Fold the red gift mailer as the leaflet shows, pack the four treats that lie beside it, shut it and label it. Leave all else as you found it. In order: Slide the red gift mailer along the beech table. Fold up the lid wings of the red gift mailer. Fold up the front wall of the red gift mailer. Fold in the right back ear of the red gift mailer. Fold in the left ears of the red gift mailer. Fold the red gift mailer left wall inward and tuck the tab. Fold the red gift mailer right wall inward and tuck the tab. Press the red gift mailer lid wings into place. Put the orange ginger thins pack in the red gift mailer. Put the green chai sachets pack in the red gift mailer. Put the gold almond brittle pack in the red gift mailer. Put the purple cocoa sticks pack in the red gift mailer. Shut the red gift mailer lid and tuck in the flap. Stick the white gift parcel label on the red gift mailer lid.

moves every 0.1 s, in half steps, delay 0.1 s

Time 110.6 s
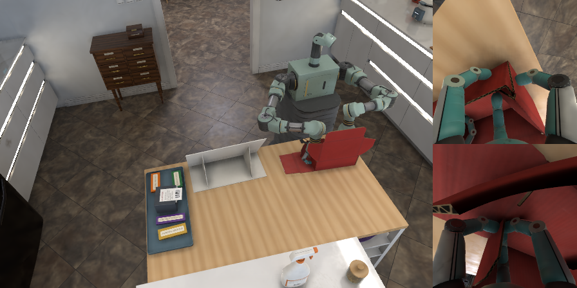C547 R614844525504598479599500514003t500482629i504497633m495497633e551796568 L662835552501599486599501511038t500527632i529482643m494482620e724786591

hold
L523536510494498498500t500484491i473517486m510521498
hold
hold
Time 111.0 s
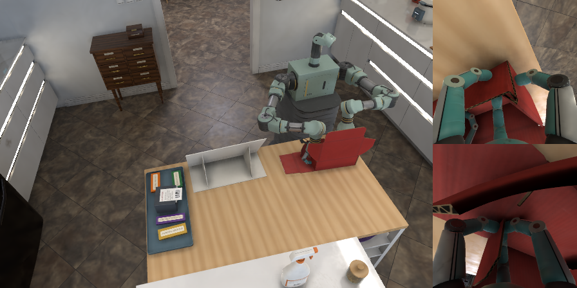C547 R614844525503598479599500514003t500482629i504497633m495498633e551796568 L662835553501597476599502511037t500526632i528482642m494481621e727787592

hold
L517528507t500488493i479513491m510515498
L512520505501498499500t500496498i493505498m504505500
L506512502t500501500i500500501m501501500
L500502500499500499500t500503500i502499503m499501501
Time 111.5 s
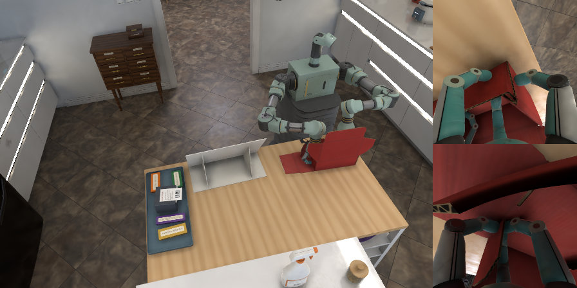C547 R614844525503598479599500514003t500482629i504497632m495497633e551796568 L663835553501597477599502511038t500525632i528482642m495479621e727787592

L499494499t500504500i503499504m497501502
L497488497496500499500t500505500i503498503m497500502
L500484497t500507505i509496502m485498514
L500482497496498499500t500508507m476498518
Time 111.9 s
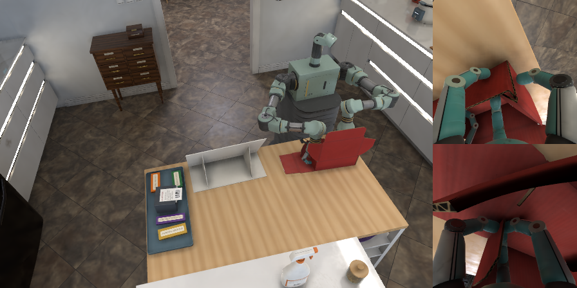C547 R614844525503598479599500514003t500482629i504497632m495497633e550796568 L662834553501597476599501511045t500530632i532480646m493478621e726786592

L499480499496498499500i505498500m472502517
L497482497494500498500t500503503i501501499m472500512
L497482497i498502497m478500507
L497482497497500497500t500502501i496503494m484503503
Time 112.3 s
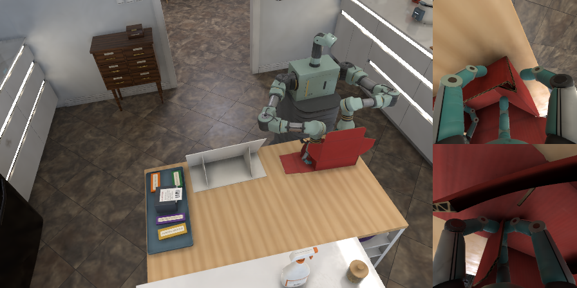C547 R614844525503598479599500514003t500482629i504497632m495497633e550796568 L662831552502596473599501511068t500537639i537478646m461477642e726784592

L499480499497498497500t500501500i496502494m493505501
L499480499i497502495m500506500
L499486499i496501496m504507499
Lm508504498
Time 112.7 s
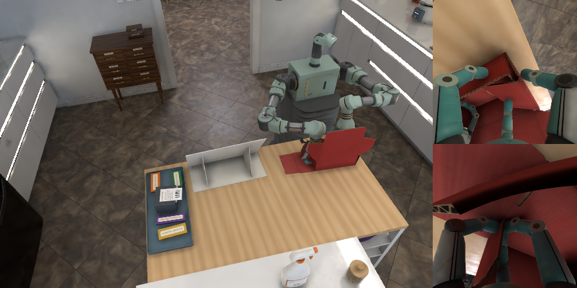C547 R614844525503598479599500514003t500482629i504497632m495497633e550796568 L662828552504596471599500512072t500538640i536481640m451481644e725781592

Lt500497501i494503499m514500501
Lt500492499i490505498m519501499
Lt500488497i487508497m519504498
Lt500490497m511506498
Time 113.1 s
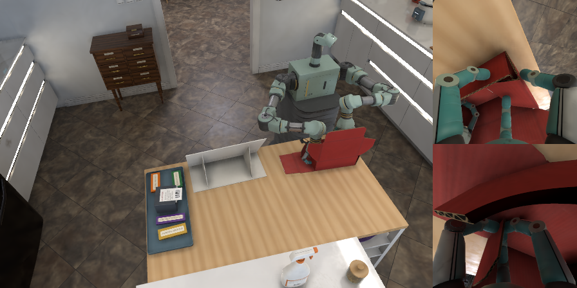C547 R614844525503598479599500514003t500482629i504497632m495497633e550796568 L661828552504596471599500512057t500535640i531483639m465482643e724781592

Lm503506498
L501498499500500500500t500496498i497502499m498505499
L501500499i499501499
Lt500500498i500500499m498501499
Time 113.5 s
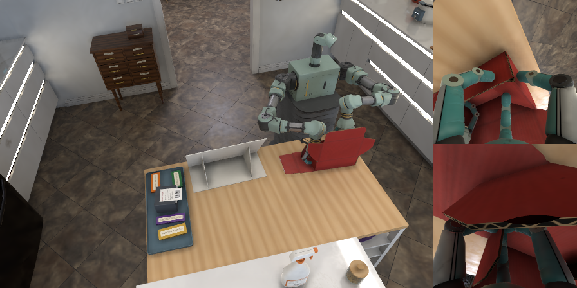C547 R614844525503598479599500514003t500482629i504497632m495497633e550796568 L661828552504596471599500512046t500531639i526487638m470487641e724781592

L501500499t500501499i502499499m498498500
Lt500502499i503499499m497497500
Lt500502499i502498499m498497500
Li501498499m498497499
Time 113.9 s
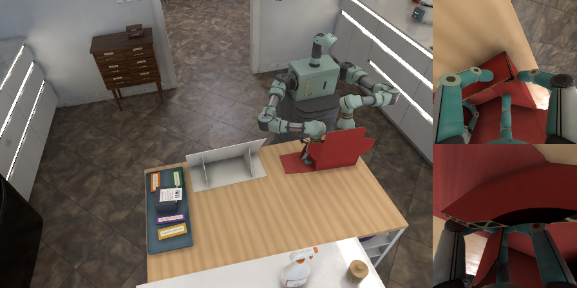C547 R614844525503598479599500514003t500482629i504497632m495497633e550796568 L662828552504596471599500512051t500533638i529486637m468485641e725781592

Lt500501499m500498499
Li499498499m501498499
hold
hold
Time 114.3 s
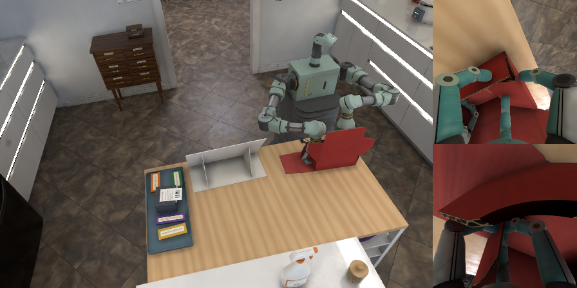C547 R614844525503598479599500514003t500482629i504497632m495497633e550796568 L662828552504596471599500512054t500534637i530484636m468483639e725781592

L500504497510500501500
L501508496521498503500i499499500
L501512493530498505500m500499500
L502514491533498505500
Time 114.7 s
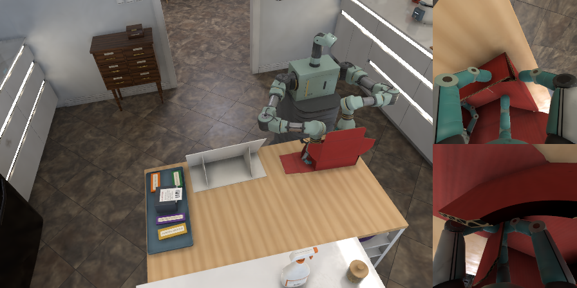C547 R614844525503598479599500514003t500482629i504497632m495497633e550796568 L662828552503597478599500512054t500534637i530484636m468482639e724781591

L502518491537500503500t500501500
L502522494541500505500
L501526496544500504500
L503528497543498506500t500502502i503498504m499500501
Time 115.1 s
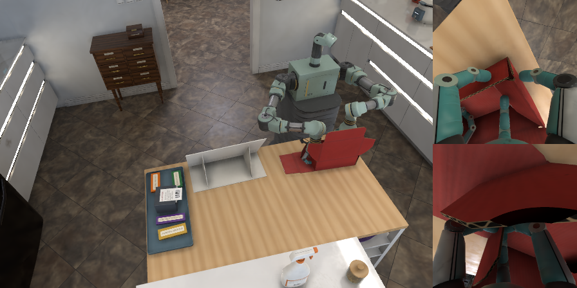C547 R614844525503598479599500514003t500482629i504497632m495497633e550796568 L662831551500600499599500512055t500535637i530483636m468481639e720782590

L503530500536500505500i503497505
L504530501526500504500i503497504m498501501
L503522500514500502500i501498502
hold
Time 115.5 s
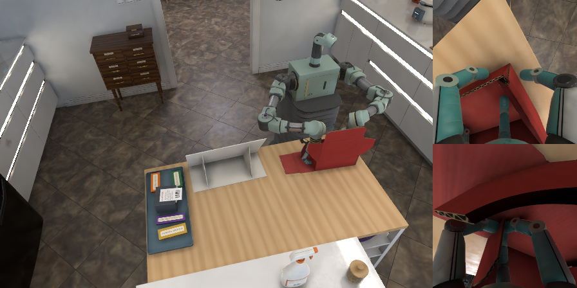C547 R614844525503598479599500514003t500482629i504497632m495497633e550796568 L662836551497598518599500512061t500537638i534480641m468480640e715784588

Lt500501501i499501499m499502500
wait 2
L497504497499500499500t500495496i493504492m507506493
L497506495496502499500t500488493i499501500m510507493
L498510496494502498500i500500501m510507494
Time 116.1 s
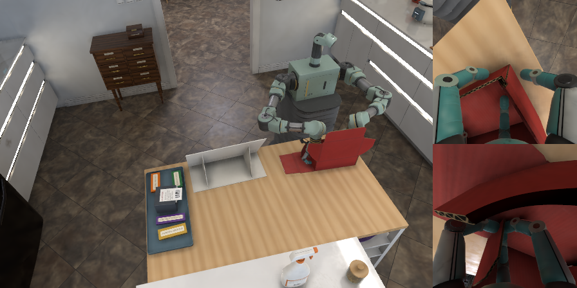C547 R614844525503598479599500514003t500482629i504497632m495497633e550796568 L662837551497598520599500513059t500536639i533481639m468480639e715785588

L504508498493500499500m509506498
L507508504490500499500t500503503m508506499
L507508507487500499500t500509505m511508499
L508506509486500498500m511509499
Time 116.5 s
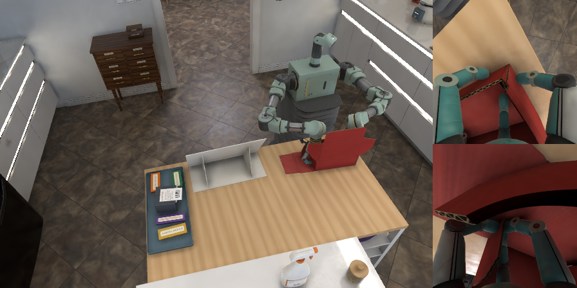C547 R614844525503598479599500514003t500482629i504497632m495497633e550796568 L662838551498599516599500512048t500529634i534481640m478485634e716786588

L510504509484498497500t500498498i492504497m505506496
L512502511481498497500t500485490i480511489m513511488
L512502511479498497500t500478486i472516482m520516480
L512500511476500497500t500482488i475515482m520516480
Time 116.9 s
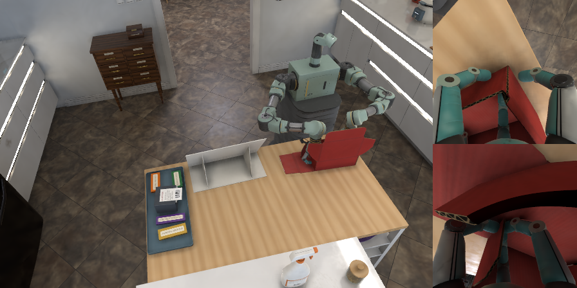C547 R614844525503598479599500514003t500482629i504497632m495497633e550796568 L663839552500600506599500512039t500530635i528484637m485486633e720787589

L512500511473500497500t500486492i481511483m515514488
L512498508470498498500t500485493i480510484m509512496
L512498508469498496500t500483493i480509485m507513499
L509498508471498496500t500484492i481508487
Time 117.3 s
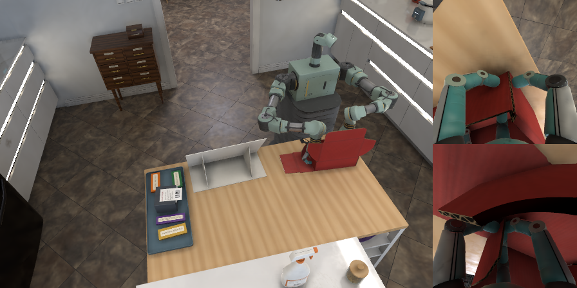C547 R615844525503598479599500514003t500482629i504497632m495497633e550796568 L665840553501600491599500511016t500520629i518492630m500493623e725788591

R496524502501500501500 L507502507479500497500m507513496
Lt500486490m508513493
Lm509513490
L503504503499498499500
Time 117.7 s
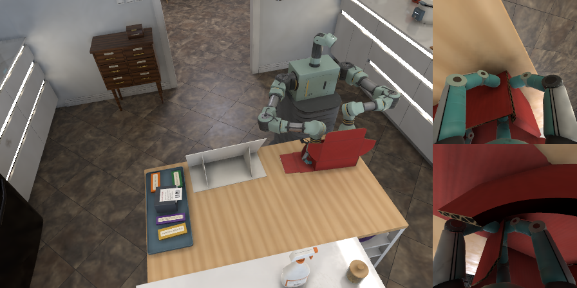C547 R615844525503598479599500514003t500482629i504497633m495497633e550796568 L665839553502597478599500511013t500517631i517492630m499494628e728788593

Li483507488m509513490
hold
hold
R490512502500498503500t500510495i480492482m521492482 Lt500488490i484506490m508513491
R487498502502494504500t500503498i492497495m508497495
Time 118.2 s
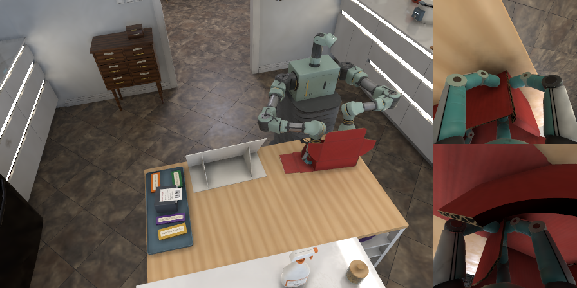C547 R615844525503598479599500514003t500482629i504497632m495497633e550796568 L665839553503597477599500512012t500517631i517492630m499494628e728788593

R483484501500492506500t500499500i501500500m500500501
R482472503t500497500i502501500m499500500
R488464505499494501500t500496500i502501499m498501499
R492462509499496501500t500496500i502502499m497502499
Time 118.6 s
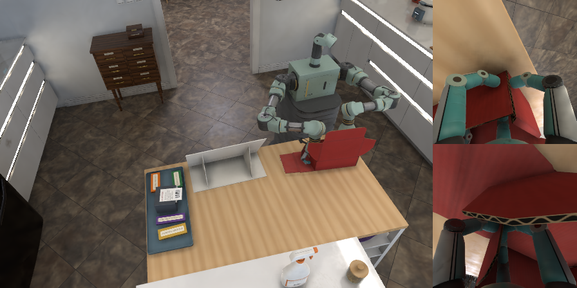C547 R612843525502598480598502517006t500480630i507498634m494498634e549794568 L665839553503597478599500512012t500517631i518493630m499494627e729788593

R494466510t500494502i510508499m490509499
R494468510t500494502i509509499m491509499 Lt500487489i484505491
R489452512t500497502i507508500m494508500
R484434512t500500501
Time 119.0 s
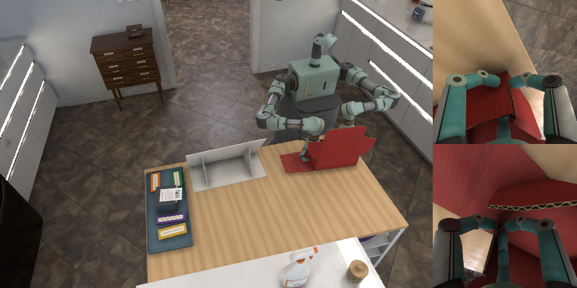C547 R611837526502598479598502519020t500474631i513504632m487505633e547791569 L665839553503597477599500512012t500517631i518493630m499494627e729788593

R478420516
R477418514i500501500m500501500 Li485505492
R484440512t500501500
Rt500503500
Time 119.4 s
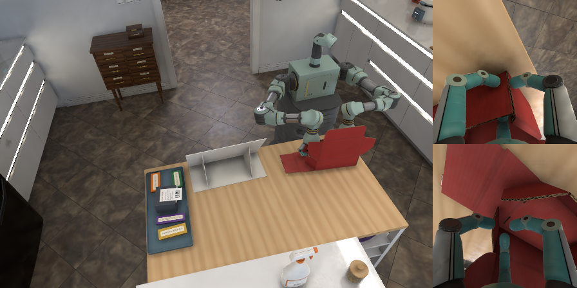C547 R607826528502598479598502519025t500473632i516508633m485508633e545784571 L665839553503597477599500512012t500517631i517492630m499494627e729788593

Rt500505500 Li485504493
R501496501t500506500
Rt500506500 Li486504494m507512492
Lt501487488
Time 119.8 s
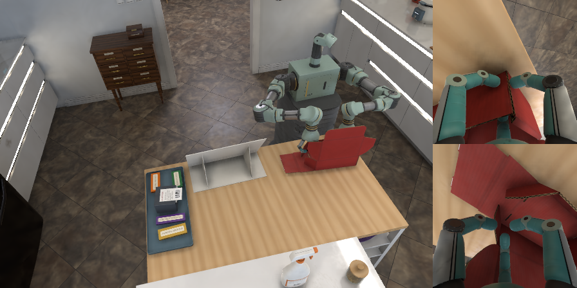C547 R606822529502598479598502519022t500478632i516509633m485509633e544781571 L665839553503597477599500512012t500517631i518492630m499494627e729788593

hold
hold
R502496504
hold
